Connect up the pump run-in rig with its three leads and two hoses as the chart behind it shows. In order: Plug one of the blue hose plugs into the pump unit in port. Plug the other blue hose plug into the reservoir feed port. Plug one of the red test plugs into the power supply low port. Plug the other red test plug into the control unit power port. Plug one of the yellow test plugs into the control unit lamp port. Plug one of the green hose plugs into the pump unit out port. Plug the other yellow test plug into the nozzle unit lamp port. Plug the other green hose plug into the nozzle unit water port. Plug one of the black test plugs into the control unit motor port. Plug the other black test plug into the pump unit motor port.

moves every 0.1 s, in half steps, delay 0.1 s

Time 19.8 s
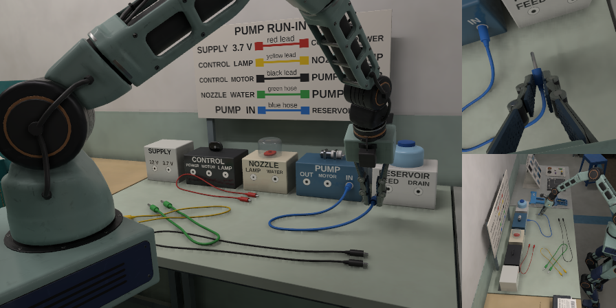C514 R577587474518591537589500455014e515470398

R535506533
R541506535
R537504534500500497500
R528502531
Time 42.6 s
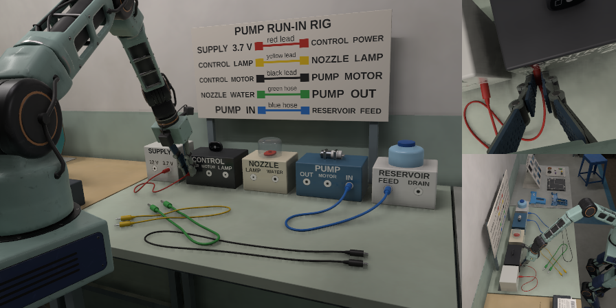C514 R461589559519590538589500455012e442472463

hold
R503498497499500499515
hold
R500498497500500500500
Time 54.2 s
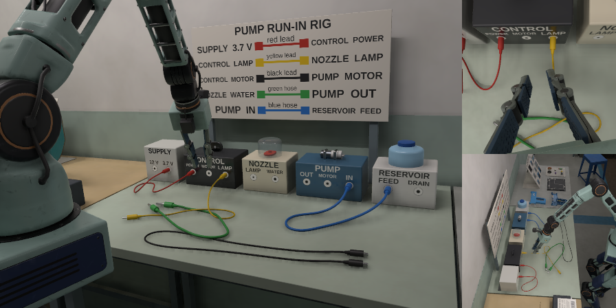C514 R473574530506591542599499487030e457452439

R415510446500436503500
R419522450500438503500
R424532455500440503500e569532476
R432538457500446503500e562538489
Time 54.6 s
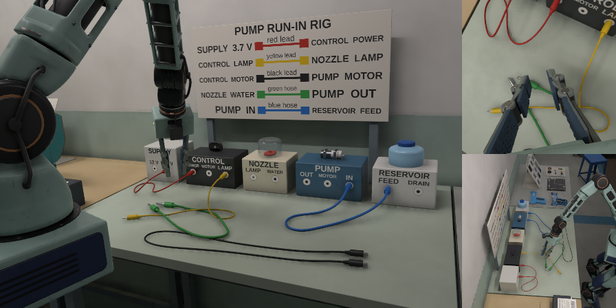C514 R455577518487591540594499533030e468451428

R446538466500460503500e544534499
R459532473500474503500e527524504
R475524480499488501500e511514506
R486514489
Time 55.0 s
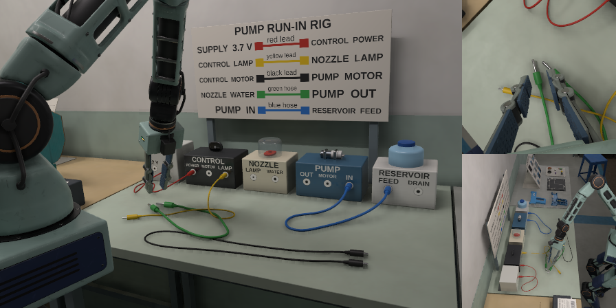C514 R445584511476590535583500556030e477457427

hold
hold
hold
R500518503500500500495
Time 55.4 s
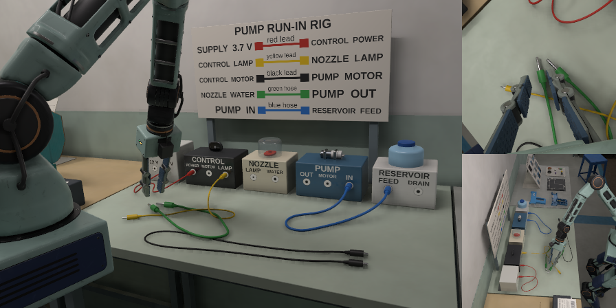C514 R444585510476591535582500557030e477458427

R500536506
R500552506
R500554503
R500544500
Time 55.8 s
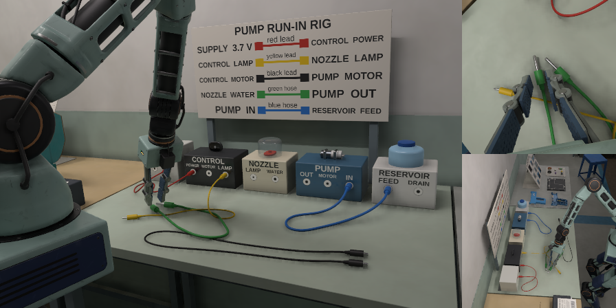C514 R444594511475591535582501557025e478462432

R500526500
hold
R500504500
R500504500
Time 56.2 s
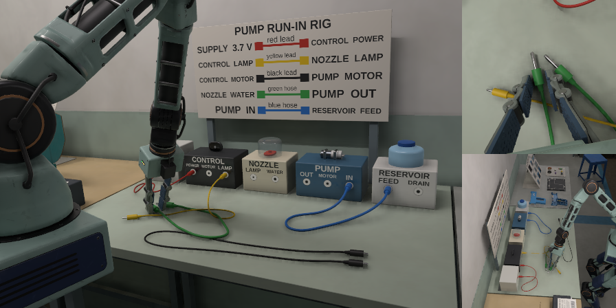C514 R444598511476590535582500557025e478465436

R500504500500500500490
R500504500500500500490
R500504500500500500490
R500502500500500500484
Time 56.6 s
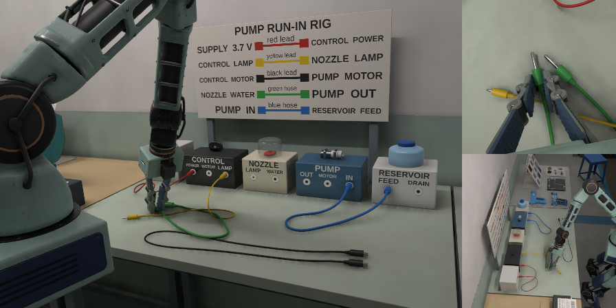C514 R444598511476590535582500557016e478465436

hold
hold
hold
hold
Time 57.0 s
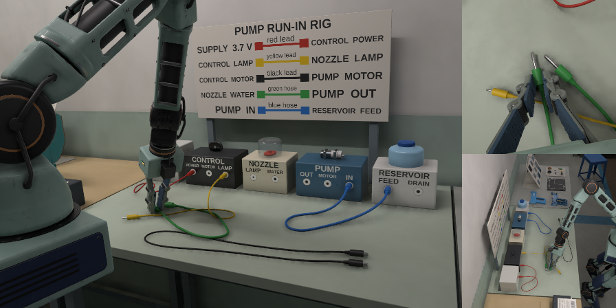C514 R444598511476590535582500557015e478465436

R500488500
R506470500
R523440497500506500500
R545420492500512500500
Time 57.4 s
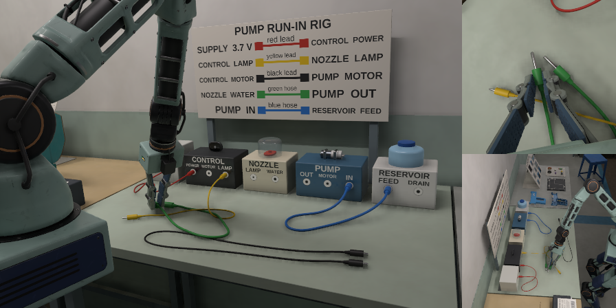C514 R445594511476590535583500556014e478463434

R576420483500528500500
R602436475499542501500
R619458472499550501500
R627474469500552500500
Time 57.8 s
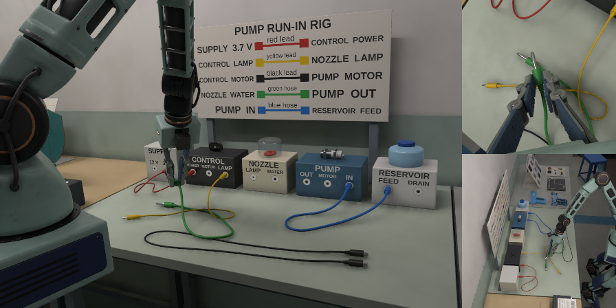C514 R463578506485591540594500535015e477453419

R630488469500552500500
R632498468500554500500
R630508472500554497500
R632516476500552497500
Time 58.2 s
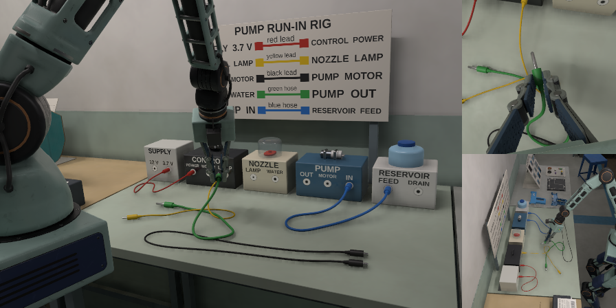C514 R491576500501590543600501495015e476450411

R629524482499550499500
R623532487499548499500
R603532499500534497500
R582532506500518497500
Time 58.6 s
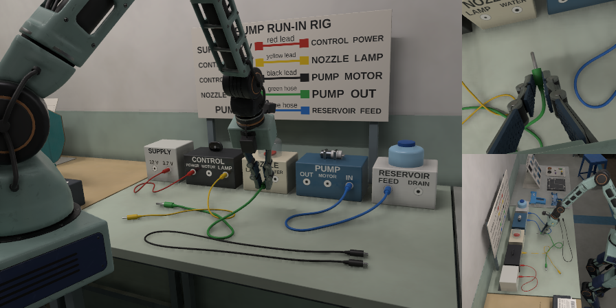C514 R518582496516591539592501461015e478453416

R555526507
R531518506500502497500
R511508503
R501502501
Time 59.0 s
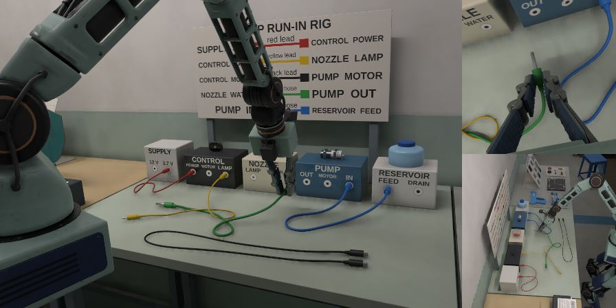C514 R529587498519590538590500456015e484460420

hold
hold
R513502513499500501500
R525506525
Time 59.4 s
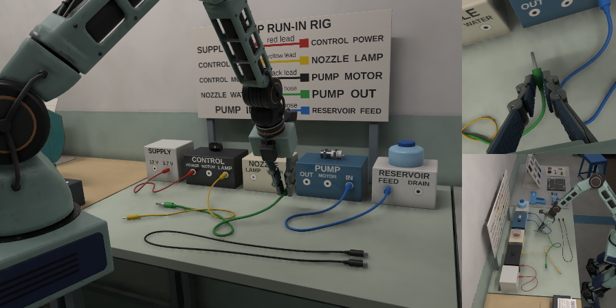C514 R529587498519590538590500456015e483460420

R538508535
R541508538
R535504535499502499500
R525504528
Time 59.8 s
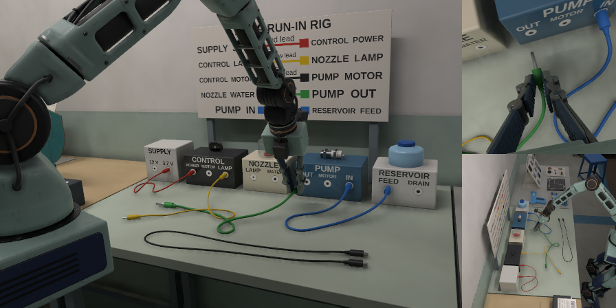C514 R537588505518591537590500456015e488466424

R517502523
R511500520
R508500517
R507498516
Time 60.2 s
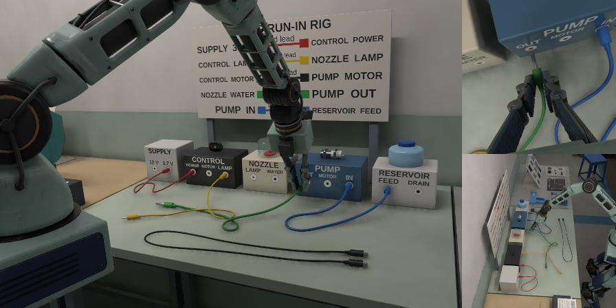C514 R541589510519591537589500455015e489471428

R508500517
R510500518
R511500520
R511498523
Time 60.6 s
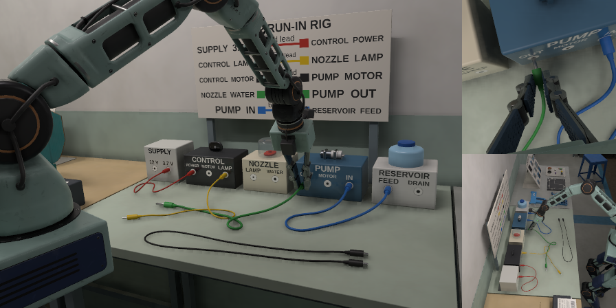C514 R542589514518591536589500455014e489473430

R514500528
R514500525
R517498531
R520498537
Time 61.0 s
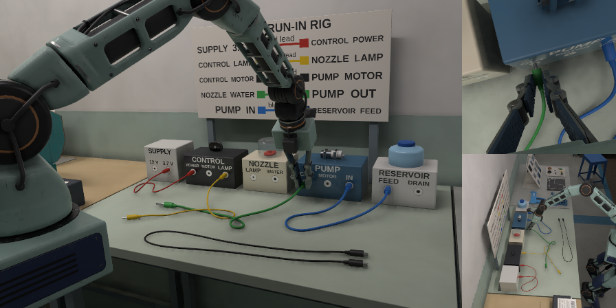C514 R544589517518592535589500455015e490476432

R514498525
R511498520506500497500
hold
hold
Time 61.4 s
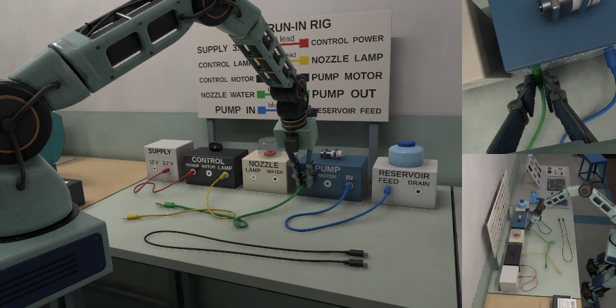C514 R545589518517592535589500455014e490478433

R504496510
R500496500
hold
R500496500
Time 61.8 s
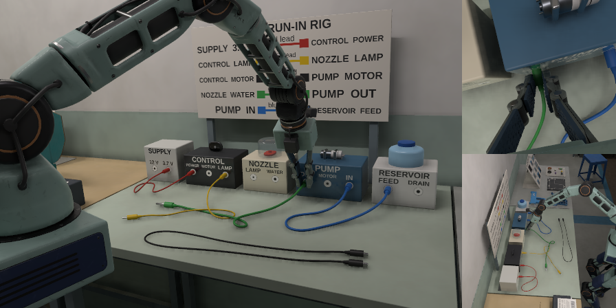C514 R545589518518591537589500455015e490477432

hold
hold
R500496500501500499515
hold
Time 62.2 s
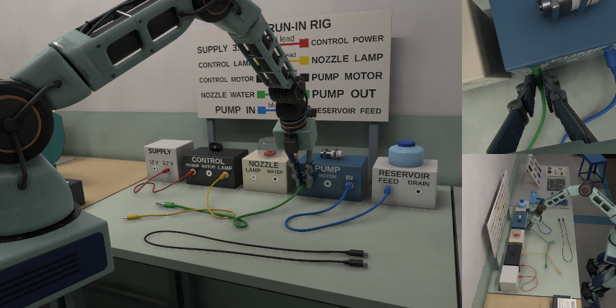C514 R545589518518591537589500455015e490477432

hold
hold
R500500497
R496486493
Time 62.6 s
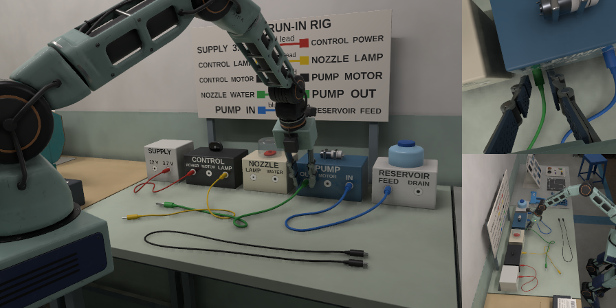C514 R545588518519591537589500455030e490476432

R484470487
R460454474500496500500
R434446465499486501500
R410452463499464501500
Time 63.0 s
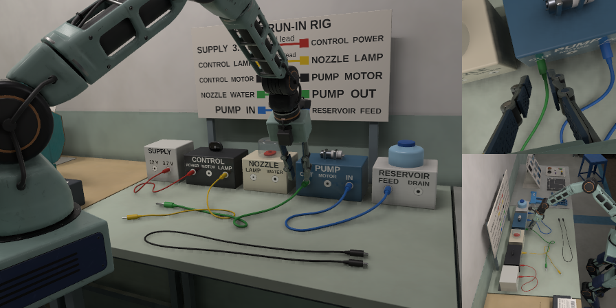C514 R539581514518591538590500457030e487469429

R397466467500446503497
R395480474500436503500
R395486483500432503500e530502436
R394492490500430503500
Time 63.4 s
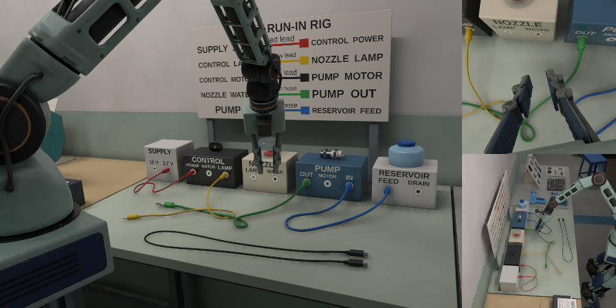C514 R517574507502591542600499496027e486459415

R395496491500430503500
R391500493500428503500
R391504496500428503500
R395506497500432503500
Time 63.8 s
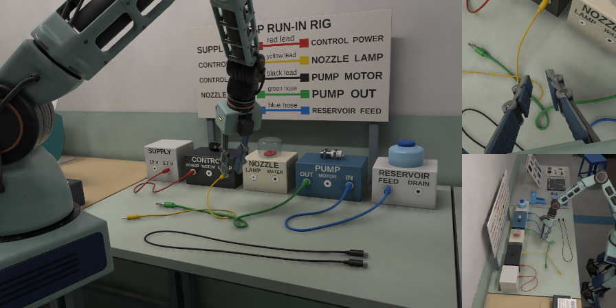C514 R494573505481591537589500547027e491462407

R394508496500430503500
R395510497500432503500
R397514498500432503500
R395518497500430503500
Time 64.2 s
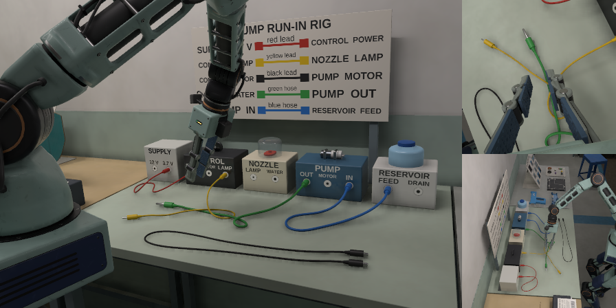C514 R471575504464591522554500584027e495468411

R397520496499432501500
R400522496500434500500
R404524494501440501500
R412526491500456503500
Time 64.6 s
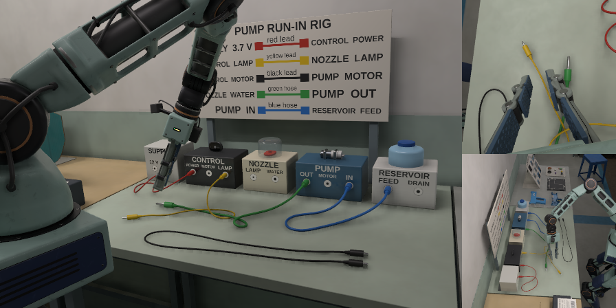C514 R448580504458591502505501600027e495476424

R422526493500470500500
R446520494500486500500
R467512496e497510511
R489504497
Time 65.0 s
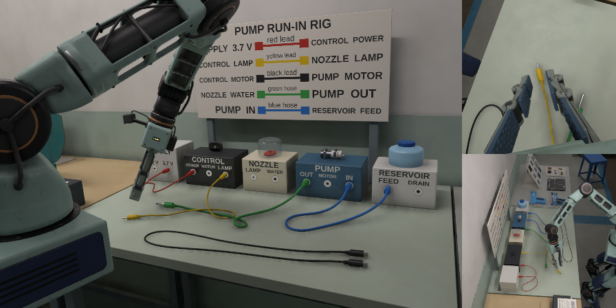C514 R434585502458590493486501599027e491481434

hold
R500500500
hold
R500504500
R497518500
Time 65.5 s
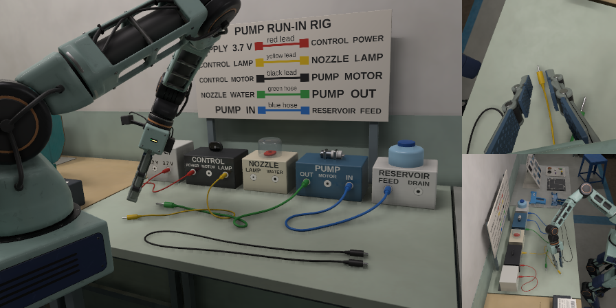C514 R433585502457590494486501599027e492481434

R496536499501500499500
R496552499
R497556497
R499544499
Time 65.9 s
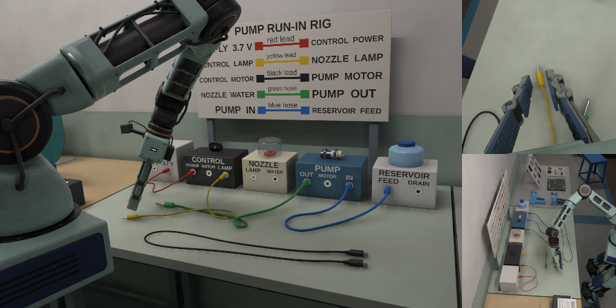C514 R432592502458590494486500599027e492485436

R500526500
hold
R503506500501502499473
hold
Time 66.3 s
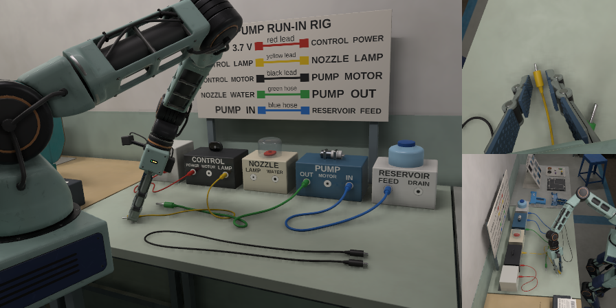C514 R432598502458590494486500599027e492488438

hold
R501506501500500500500
hold
hold
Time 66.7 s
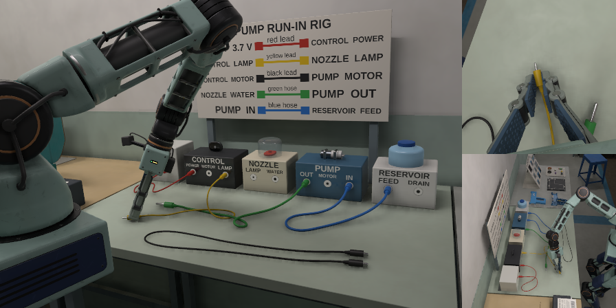C514 R432598501458590495487500599012e492488438

hold
hold
R501492501
R504476501500502500500
R514450503500510500500
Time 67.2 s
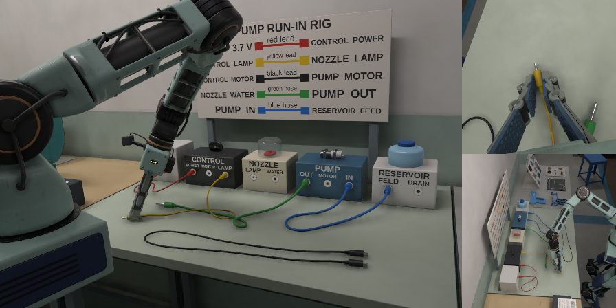C514 R432598502458590495487500599011e492488437

R525434503500522500500
R537438506500540500500
R545454509499556501500
R551468509499564501500
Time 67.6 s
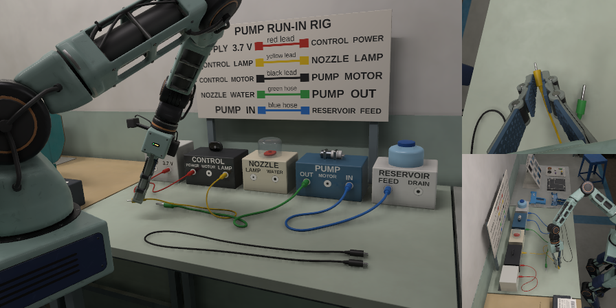C514 R437586502458591502504499600011e492478429

R555476507500566500500
R558482507500564500500
R559484509500566500500
R561488507500566500500
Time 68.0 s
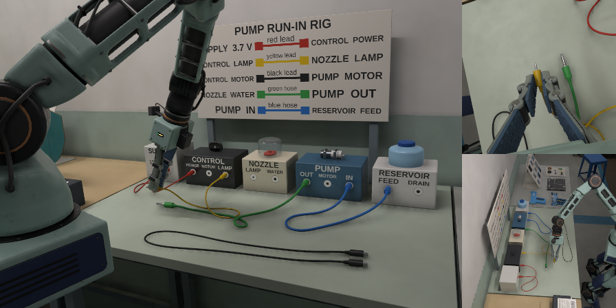C514 R449580504463591522551500586011e490466419

R561492507501566499500
R562496509501564499500
R561498510500564500500
R561500510499566499500
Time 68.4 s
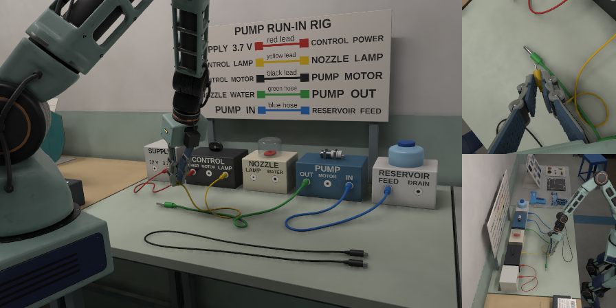C514 R462579506478590537586500552011e482456415

R561504510499566499500
R561508513499566499500
R559510514499564499500
R557512517500564497500
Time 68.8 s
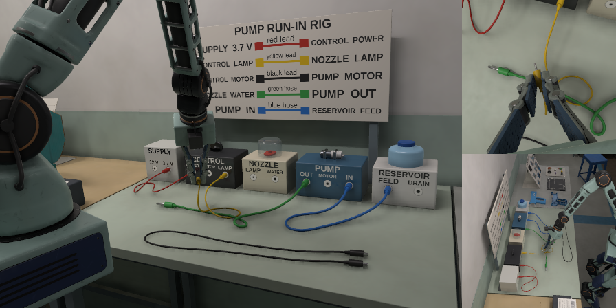C514 R476580508497590543600501505011e470450422

R555516518500560497500
R554520523500546497500
R551524523499532496500
R538522518499516499500
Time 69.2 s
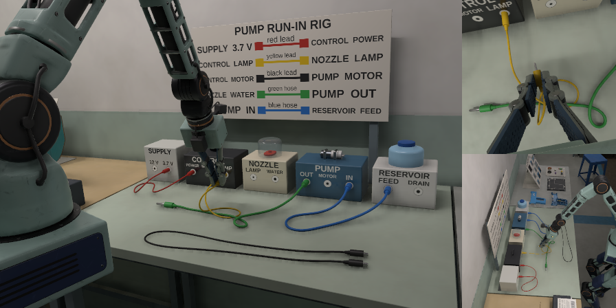C514 R488583513515590540593501463011e457450435

R521518513
R508510506500500500500
hold
hold
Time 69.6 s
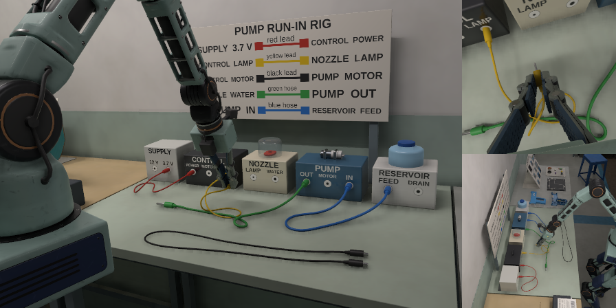C514 R494586516518590539590500456011e457454440

hold
R514504514
R530506533
R542510545497500500500
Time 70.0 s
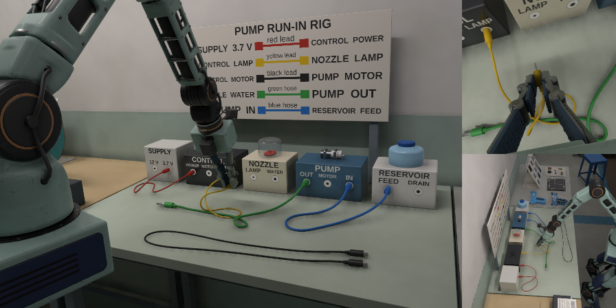C514 R494586517519590539590500456011e458455441

R547508550
R541506547
R531504540
R520502528
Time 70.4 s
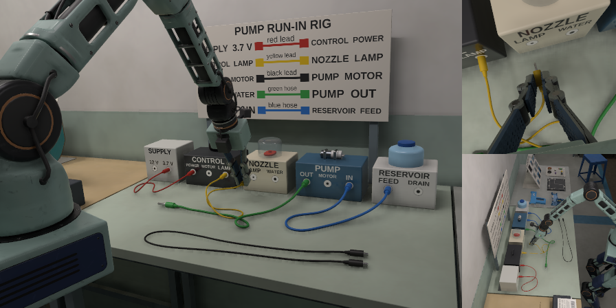C514 R503588527518591537590500456011e463462446

R513500521
R508500517
R507500516
R508500517
